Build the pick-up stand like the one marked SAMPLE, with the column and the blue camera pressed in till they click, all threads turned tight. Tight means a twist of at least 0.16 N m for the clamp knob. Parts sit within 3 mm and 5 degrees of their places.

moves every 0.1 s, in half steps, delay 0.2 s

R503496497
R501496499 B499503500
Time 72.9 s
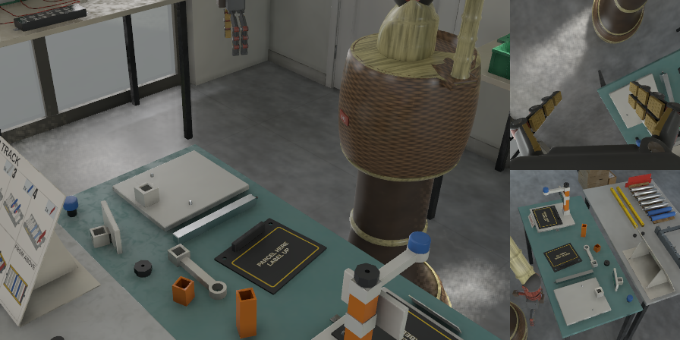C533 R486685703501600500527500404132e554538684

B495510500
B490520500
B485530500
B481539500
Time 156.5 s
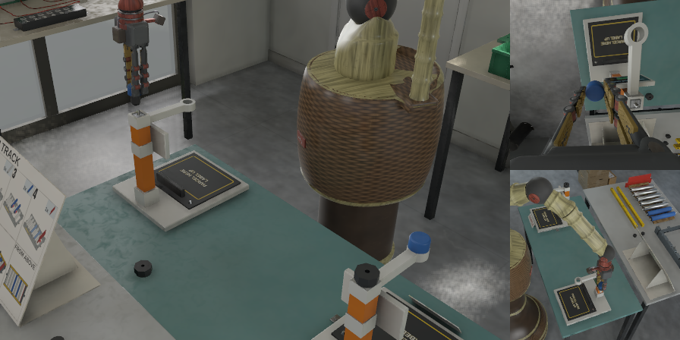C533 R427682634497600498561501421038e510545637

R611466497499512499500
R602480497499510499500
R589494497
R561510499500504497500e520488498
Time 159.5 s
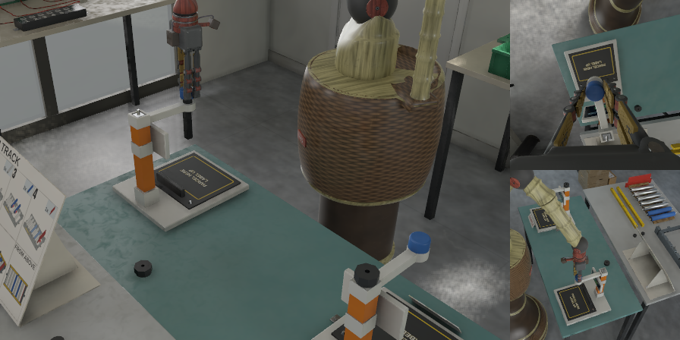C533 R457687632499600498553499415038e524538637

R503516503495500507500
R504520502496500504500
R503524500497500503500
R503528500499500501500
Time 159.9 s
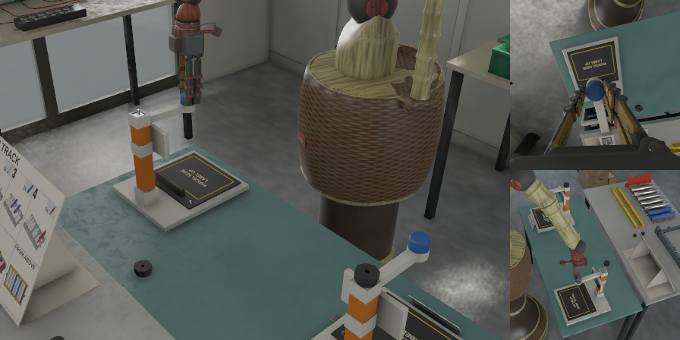C533 R457691632495600495553499415038e524539638

R500532500499500501500
R500536500
R501536499500500500500
hold
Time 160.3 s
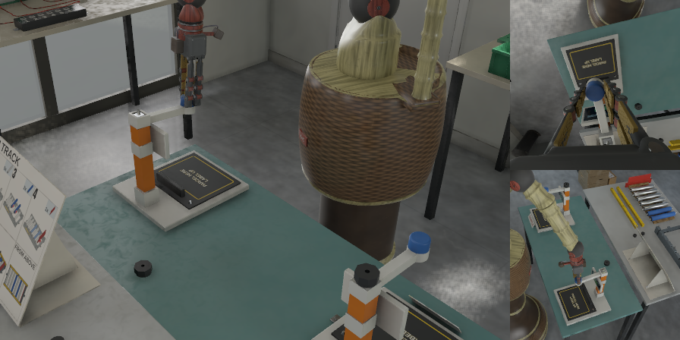C533 R457692632493600493554498416038e523540638

hold
hold
hold
R501518499502500496500
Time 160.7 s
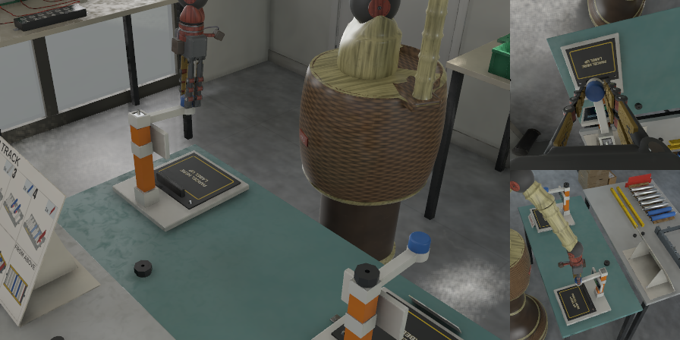C533 R457693632493599493554498416038e523540638

R500506497505500493500
R500494497506500492500
R500484497506500492500
R500478497508500490500
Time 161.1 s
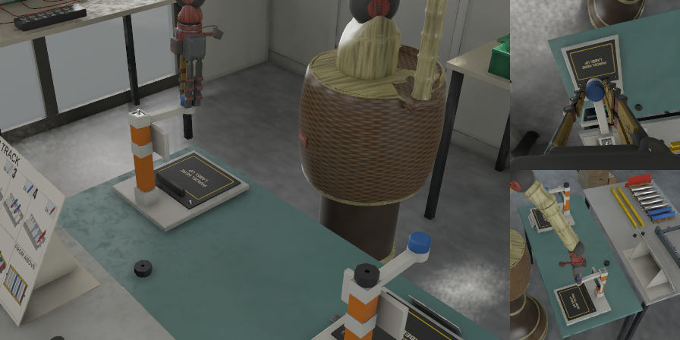C533 R456692632496600496554498416038e522539638

R500474497510500491500
R500474497509500492500
R500476497507500493500
R500478497506500495500
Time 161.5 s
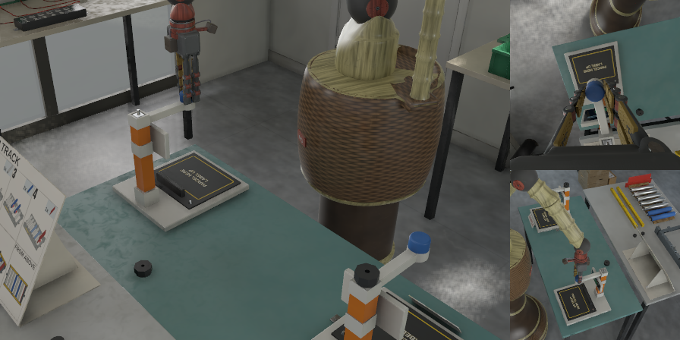C533 R456688632503600502554500416038e522539635

R500482500
R500488500
hold
hold
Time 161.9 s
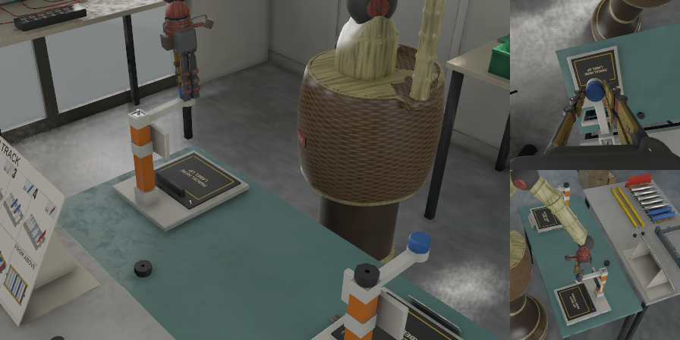C533 R456686631506600505554501416038e522538635

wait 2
R503504503494500505500
R504514504488500511500
R505520506488500514500
R505516506491500511520
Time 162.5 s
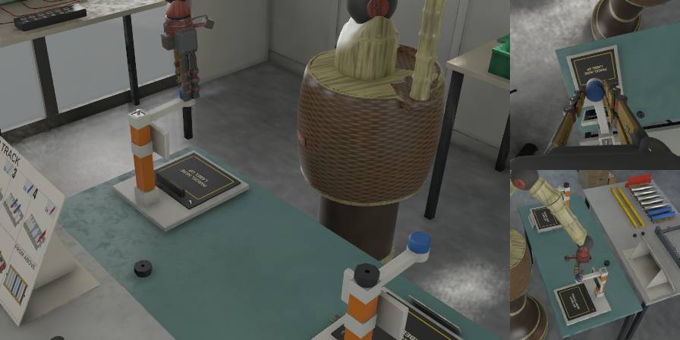C533 R456687632503600502554500416038e523538636

R506510503
hold
hold
hold
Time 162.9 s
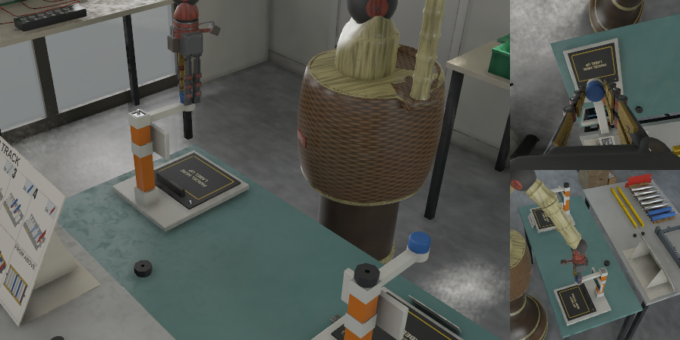C533 R456690632498600498554499416038e523538637

hold
hold
R501498501
R501496501
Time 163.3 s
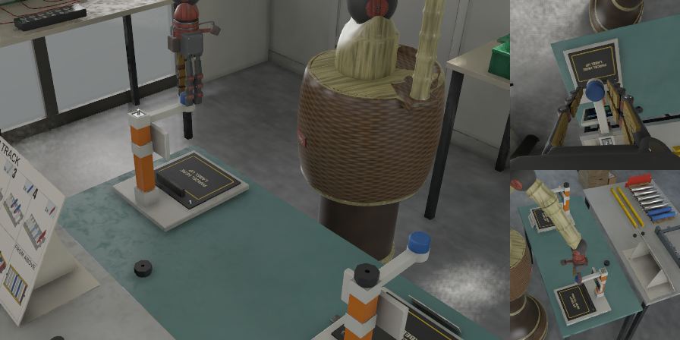C533 R456690632498600498554499416058e523538637

R501482501
R503464500500500500517
R503438497
R506426489500498500500
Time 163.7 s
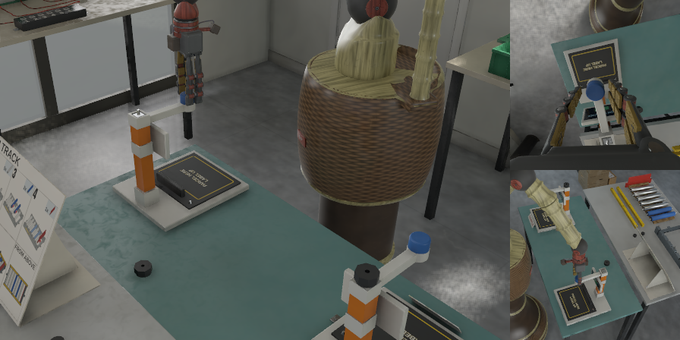C533 R456687632498600498554499416058e525537637

R512442465500494500500
R519474437500488500500
R523516409500478500500
R524542392500464500500
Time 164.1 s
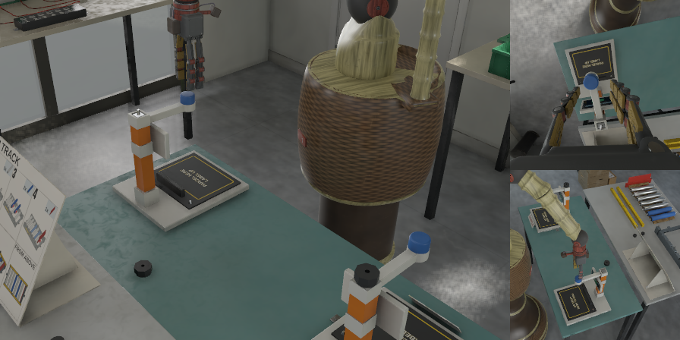C533 R458676626498600498557500418073e533532635

R527562387501452499500
R524568389500444500500
R524574392500440500500
R517574393500438500500
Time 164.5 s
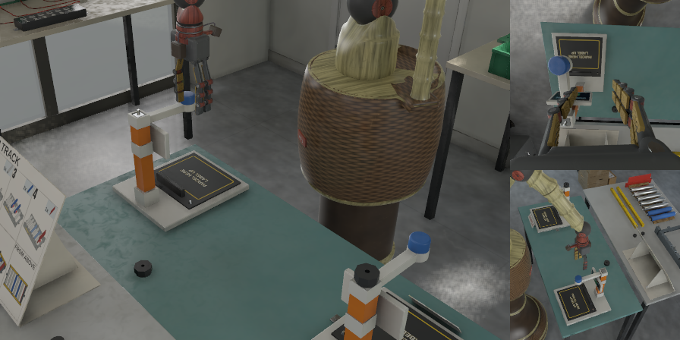C533 R462687604499600499579500438075e527537625

R504574391499438501500
R492576393499440501500
R477576397499440501500
R465576399500440500500
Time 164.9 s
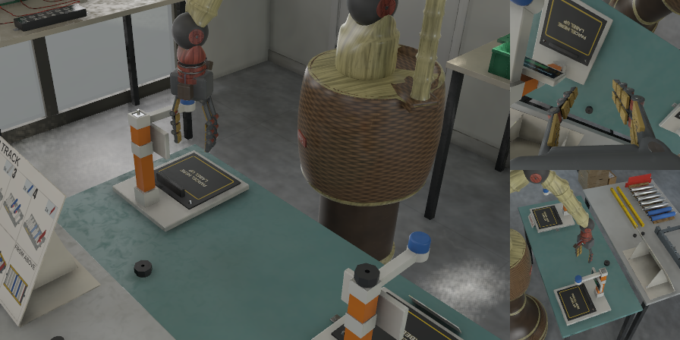C533 R463703582499600500597501476075e518548610

R454574404499440499500
R445574407497440500500
R438572411499440501500
R436572415499438501500
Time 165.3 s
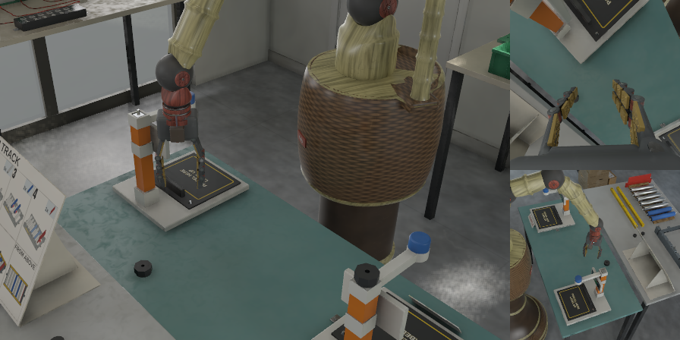C533 R454718562501600500599499517075e506564596

R436574418499440501500
R440578422499442501500
R449576435497454503500
R461568451497468503500
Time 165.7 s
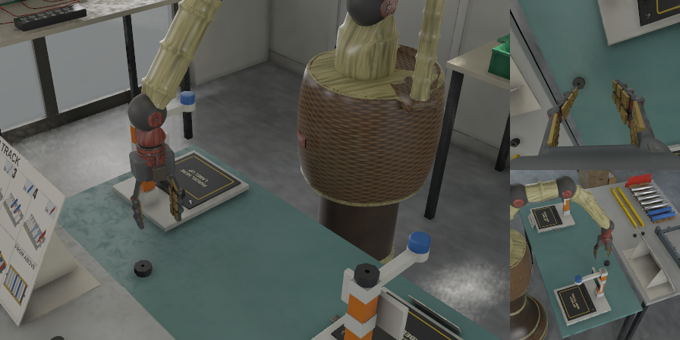C533 R441733545501600501584498555075e497584584

R477550475497484503500
R489534488
R496516498
R499504501499500501500
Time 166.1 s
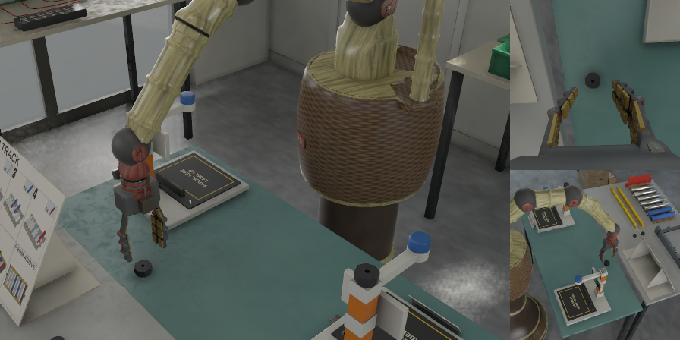C533 R435745538501600501574499567075e493597580

hold
hold
hold
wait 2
R501496504
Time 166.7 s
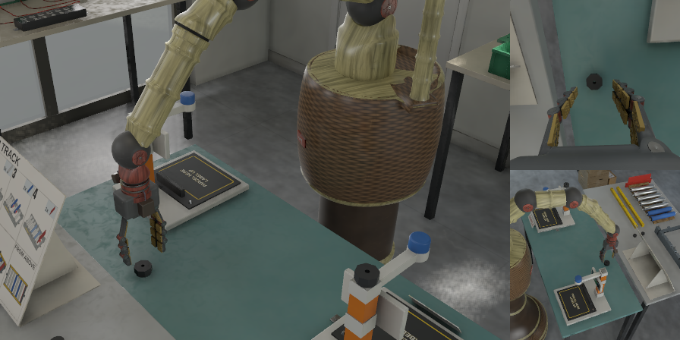C533 R435746538500600501574499567075e492599580

hold
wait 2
R498508504
R497522506
R495540507
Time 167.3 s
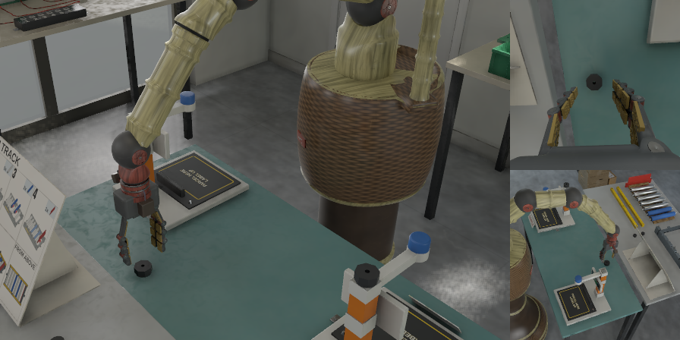C533 R434747538500600501574499567075e492599580

R496546504500500500480
R501544504
R503530503
R503514503
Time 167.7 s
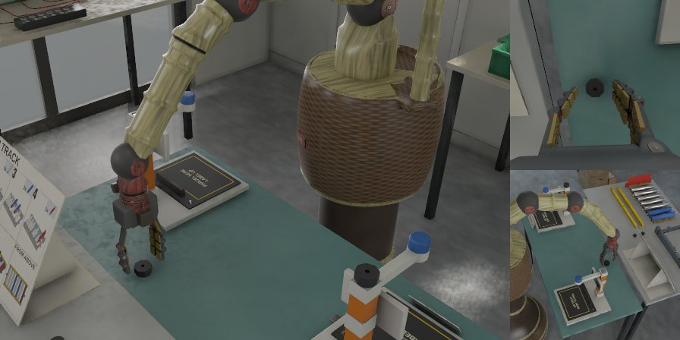C533 R433756539501600501574499567075e490607579

hold
hold
R501496501500500500460
R501496501500500500460
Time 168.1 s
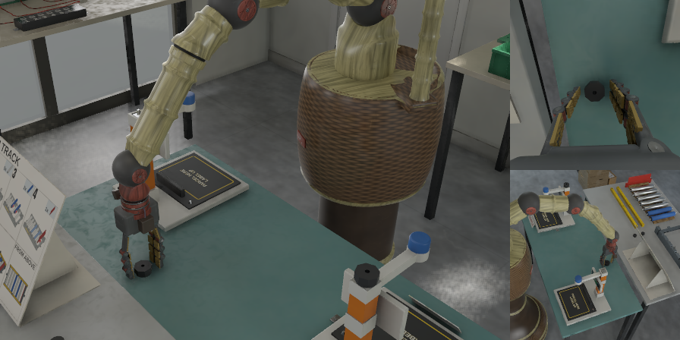C533 R434758539501600501574499567055e490609579

R501496501500500500460
R501496501500500500460
R501496501500500500490
R501496501500500500490
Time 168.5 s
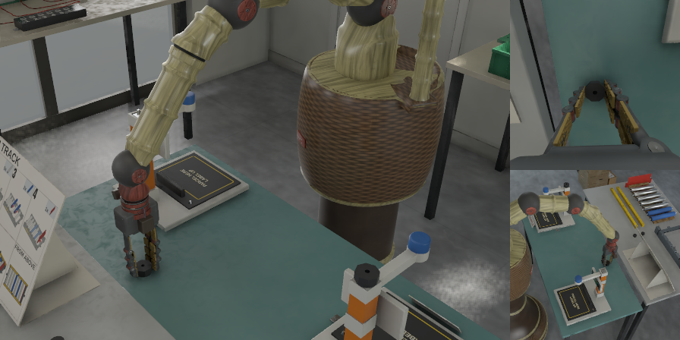C533 R434758539501600501574499567040e490609579

R503494503500500500490
R503480503
R500460503
R499428501499498501500
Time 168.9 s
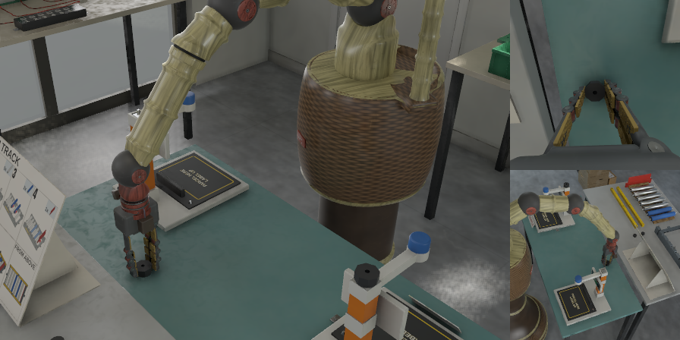C533 R434757539501600501574499567040e490608579

R503406503500496500500
R501388504500492500500
R501382507500488497500
R498382515500482497500
